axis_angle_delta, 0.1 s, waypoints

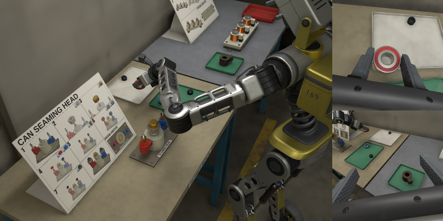R 374 -266 323, 50 80 -34, 86 -50 9, 110. L 553 364 120, 73 12 -68, 16 -99 0, 47. Base. Camera -478 1060 1004, 59 -48 -65, -64 -77 -1

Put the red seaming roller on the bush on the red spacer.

right position: 0.0 0.0 -0.1
left position: -5.8 4.4 0.9; rotation: 0.04 0.05 -1.00 1.3; gripper: 3.7
base: 0.0 0.0 0.0
